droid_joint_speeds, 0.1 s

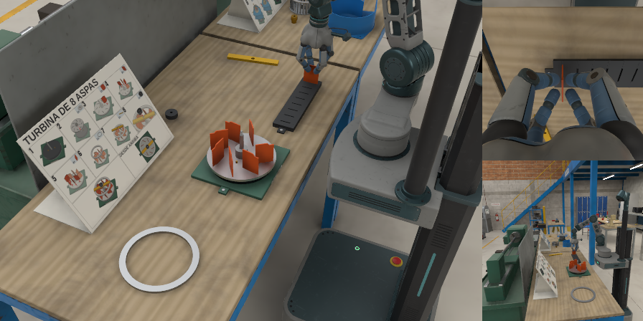R joints 91 -67 12 119 0 49 -68, 361 -298 83, 1 0 -100, 71 71 0, 21, tips 0 -20 158, 20 0 157, 0 20 157, -20 0 157. Torso joints 593. Base. Camera -61 1186 1070, 31 -66 -68, -91 -42 -1

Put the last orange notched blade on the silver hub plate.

[0.00, 0.00, 0.00, 0.00, 0.00, 0.00, 0.00, 0.94, 0.000, 0.000, 0.000, 0.000, 0.000, 0.000, 0.000, 0.000, 0.000, 0.000, 0.000, 0.000, 0.000, 0.000, 0.000, 0.00]
